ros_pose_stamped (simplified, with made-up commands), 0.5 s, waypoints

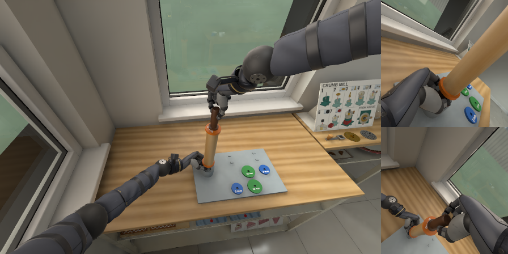R 531 -104 396, -1 1 -100, 91 41 -1, 12, tips 15 27 124, 16 64 125, 7 45 62, -10 42 56, -22 42 51. L 528 -110 75, -33 -89 -32, -94 35 -1, 5, tips 16 -32 124, 15 -61 125, 7 -44 64, -10 -43 58, -22 -41 52. Base. Camera 132 -3 726, 71 -3 -70, -4 -100 0
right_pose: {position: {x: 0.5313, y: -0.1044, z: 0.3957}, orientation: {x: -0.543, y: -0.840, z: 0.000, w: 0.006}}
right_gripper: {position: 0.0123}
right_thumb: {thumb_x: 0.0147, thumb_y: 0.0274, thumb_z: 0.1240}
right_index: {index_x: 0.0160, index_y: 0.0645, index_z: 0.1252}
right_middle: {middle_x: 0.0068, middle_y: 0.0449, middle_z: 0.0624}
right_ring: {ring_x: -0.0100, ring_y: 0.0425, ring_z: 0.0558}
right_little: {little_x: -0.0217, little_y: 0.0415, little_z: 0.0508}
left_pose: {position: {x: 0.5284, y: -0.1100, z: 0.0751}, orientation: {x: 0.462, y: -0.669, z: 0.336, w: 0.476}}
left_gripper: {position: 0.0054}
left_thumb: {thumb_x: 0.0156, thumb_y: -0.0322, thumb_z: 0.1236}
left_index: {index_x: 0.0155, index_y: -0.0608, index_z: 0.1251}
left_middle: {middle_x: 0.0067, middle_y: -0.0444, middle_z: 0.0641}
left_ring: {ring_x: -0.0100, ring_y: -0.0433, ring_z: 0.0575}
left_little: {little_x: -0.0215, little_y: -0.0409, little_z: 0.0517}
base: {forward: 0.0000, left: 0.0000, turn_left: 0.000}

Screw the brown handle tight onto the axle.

right_pose: {position: {x: 0.5323, y: -0.1061, z: 0.3946}, orientation: {x: -0.838, y: -0.545, z: 0.003, w: 0.003}}
right_gripper: {position: 0.0000}
right_thumb: {thumb_x: 0.0168, thumb_y: 0.0428, thumb_z: 0.1200}
right_index: {index_x: 0.0179, index_y: 0.0494, index_z: 0.1203}
right_ring: {ring_x: -0.0103, ring_y: 0.0419, ring_z: 0.0560}
right_little: {little_x: -0.0212, little_y: 0.0413, little_z: 0.0513}
left_pose: {position: {x: 0.5279, y: -0.1091, z: 0.0744}, orientation: {x: 0.464, y: -0.668, z: 0.335, w: 0.476}}
left_gripper: {position: 0.0000}
left_thumb: {thumb_x: 0.0160, thumb_y: -0.0454, thumb_z: 0.1197}
left_index: {index_x: 0.0176, index_y: -0.0465, index_z: 0.1202}
left_middle: {middle_x: 0.0066, middle_y: -0.0448, middle_z: 0.0636}
left_ring: {ring_x: -0.0100, ring_y: -0.0429, ring_z: 0.0567}
left_little: {little_x: -0.0211, little_y: -0.0408, little_z: 0.0517}
